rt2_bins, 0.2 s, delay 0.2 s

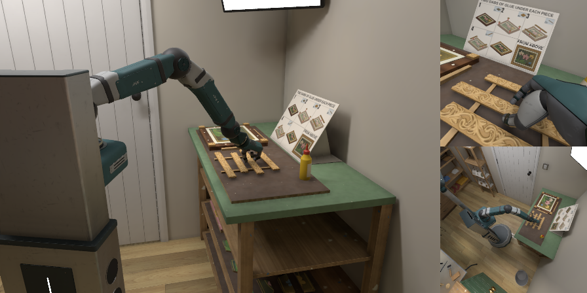R 633 -439 30, 43 15 -89, 32 -95 0, 13, tips 15 27 124, 16 67 125, 6 44 68. Base. Camera -749 -506 562, 94 14 -32, 14 -99 -1

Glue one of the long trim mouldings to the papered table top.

0 145 136 146 132 129 132 255 128 128 128 128 128 128 128 128 127 128 128 128
